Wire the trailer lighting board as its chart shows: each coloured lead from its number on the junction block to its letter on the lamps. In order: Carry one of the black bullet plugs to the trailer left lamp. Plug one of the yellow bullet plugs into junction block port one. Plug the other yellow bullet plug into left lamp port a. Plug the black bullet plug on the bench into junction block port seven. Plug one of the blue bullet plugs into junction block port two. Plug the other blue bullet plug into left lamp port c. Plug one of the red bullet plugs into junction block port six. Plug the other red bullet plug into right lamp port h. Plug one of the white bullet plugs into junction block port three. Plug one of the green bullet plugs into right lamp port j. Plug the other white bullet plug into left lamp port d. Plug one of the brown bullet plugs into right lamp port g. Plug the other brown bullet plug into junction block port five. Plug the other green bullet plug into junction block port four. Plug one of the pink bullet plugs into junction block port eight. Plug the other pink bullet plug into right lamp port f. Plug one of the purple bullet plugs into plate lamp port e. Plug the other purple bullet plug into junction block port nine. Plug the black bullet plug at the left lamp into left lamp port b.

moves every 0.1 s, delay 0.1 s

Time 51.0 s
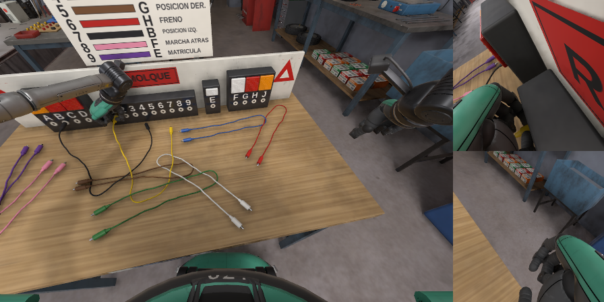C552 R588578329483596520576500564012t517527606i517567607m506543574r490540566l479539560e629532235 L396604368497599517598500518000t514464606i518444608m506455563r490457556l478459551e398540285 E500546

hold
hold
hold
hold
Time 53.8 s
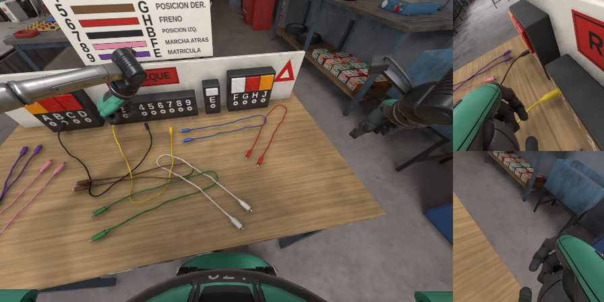C552 R588579329483597520576500564012t517527606i517567607m506543574r490540566l479539560e630532235 L420592358496598522598500519013t517473607i517434608m506457574r490460566l479461559e399536286 E500546

L556510501503499500500e535487525
L554514502502499500500e538487524
L544515503e534494519
L532516502501500500500
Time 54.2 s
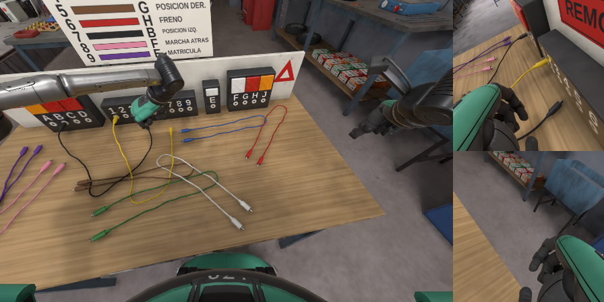C552 R588579329483597520576500564012t517527606i517567607m506543574r490540566l479539560e630532235 L442596359495597525598500521013t517473607i517434608m506457574r490460566l479461560e413532295 E500546

L518514501
L508511500
L502506500
hold
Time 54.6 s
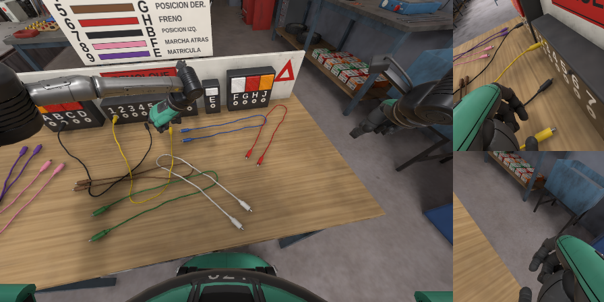C552 R588578329483597520576500564012t517527606i517567607m506543574r490540566l479539560e629532235 L449601359495597526598500521013t517473607i517434608m506457574r490460566l479461560e418534297 E500546

hold
hold
L500512501500499500500
L499524503500498500500
L499527503
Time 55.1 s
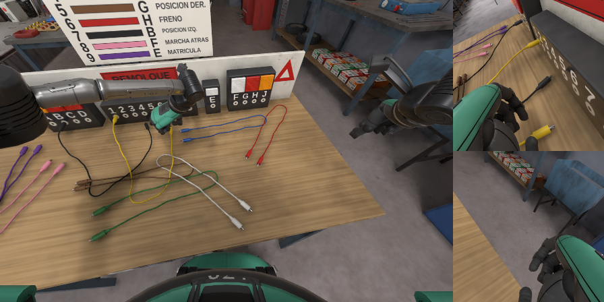C552 R588578329483597520576500564012t517527606i517567607m506543574r490540566l479539560e630532235 L449604360495597526598500522013t517473607i517434608m506457574r490460566l479461560e418535297 E500546

L500519503500499500500
L500512501
L500508500
hold
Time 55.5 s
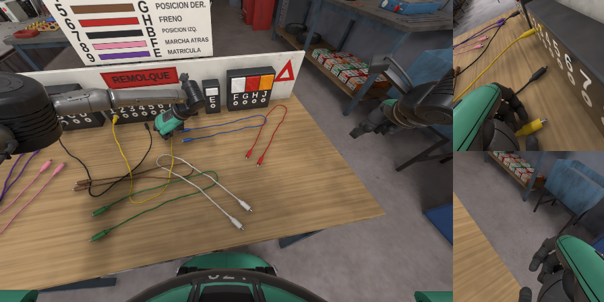C552 R588578329483597520576500564012t517527606i517567607m506543574r490540566l479539560e629532235 L449611361494596526597499523012t518473606i517434608m506457574r490460566l479461560e421539298 E500546

hold
L500506499t497501501
hold
Lt496501501
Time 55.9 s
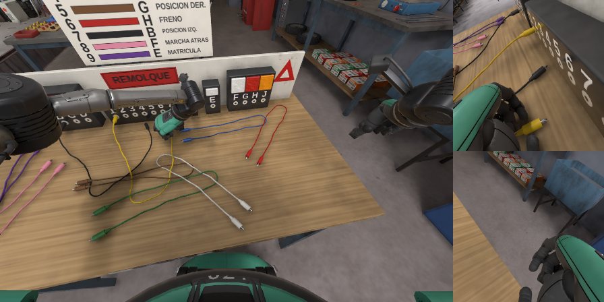C552 R588579329483597520576500564012t517527606i517567607m506543574r490540566l479539560e629532235 L449611361495596526597498524013t519473606i517434608m506457574r490460566l479461560e420539298 E500546

L500503498
L500499498
L500492498t496501501
L501483497
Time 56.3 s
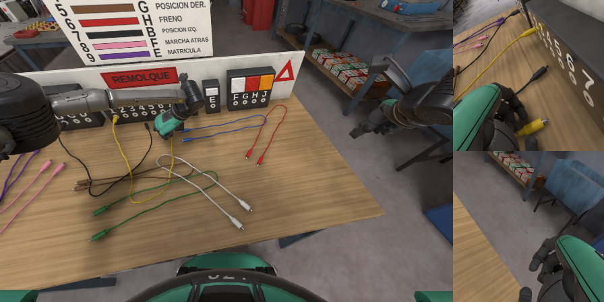C552 R588579329483597520576500564012t517527606i517567607m506543574r490540566l479539560e630532235 L449610360495597526597499523013t517473606i517434608m506457574r490460566l479461560e420539297 E500546

L501477497t500499500
L501480496t502499500
L500486497
L500491498
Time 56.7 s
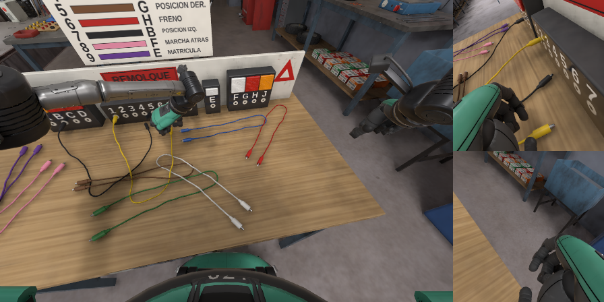C552 R588578329483597520576500564012t517527606i517567607m506543574r490540566l479539560e630532235 L449603359494597526597500523013t517473607i517434608m506457574r490460566l479461560e418535297 E500546

L500495500
hold
hold
hold
L499496500500508500500
